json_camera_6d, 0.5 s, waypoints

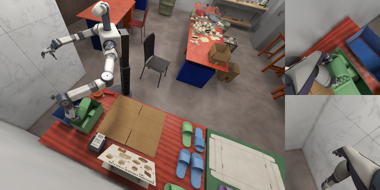R -1076 -430 1264, -34 59 74, -91 -1 -41, 96, tips 15 -13 123, 21 104 125, 4 106 125, -13 107 122, -28 104 102. L -543 138 898, 10 8 99, 35 -94 4, 50, tips 15 -15 124, 21 -81 125, 4 -79 125, -12 -84 122, -27 -77 109. Base. Camera 1141, 11 -57 -81
{"right": {"position": [-1.076, -0.430, 1.264], "rotation": [0.237, 0.808, -0.539, -0.912, -0.007, -0.411], "gripper": 0.096, "thumb": [0.015, -0.013, 0.123], "index": [0.021, 0.104, 0.125], "middle": [0.004, 0.106, 0.125], "ring": [-0.013, 0.107, 0.122], "little": [-0.028, 0.104, 0.102]}, "left": {"position": [-0.543, 0.138, 0.898], "rotation": [-0.931, -0.343, 0.121, 0.350, -0.936, 0.039], "gripper": 0.050, "thumb": [0.015, -0.015, 0.124], "index": [0.021, -0.081, 0.125], "middle": [0.004, -0.079, 0.125], "ring": [-0.012, -0.084, 0.122], "little": [-0.027, -0.077, 0.109]}, "base": [0.000, 0.000, 0.000]}

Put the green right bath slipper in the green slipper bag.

{"right": {"position": [-1.075, -0.430, 1.263], "rotation": [0.237, 0.809, -0.539, -0.911, -0.008, -0.412], "gripper": 0.096, "thumb": [0.015, -0.013, 0.122], "index": [0.021, 0.106, 0.125], "middle": [0.004, 0.106, 0.125], "ring": [-0.013, 0.107, 0.122], "little": [-0.028, 0.104, 0.102]}, "left": {"position": [-0.546, 0.175, 0.938], "rotation": [-0.924, -0.358, 0.130, 0.365, -0.930, 0.034], "gripper": 0.035, "thumb": [0.015, -0.021, 0.124], "index": [0.021, -0.075, 0.125], "middle": [0.004, -0.079, 0.125], "ring": [-0.012, -0.081, 0.122], "little": [-0.027, -0.077, 0.109]}, "base": [0.000, 0.000, 0.000]}
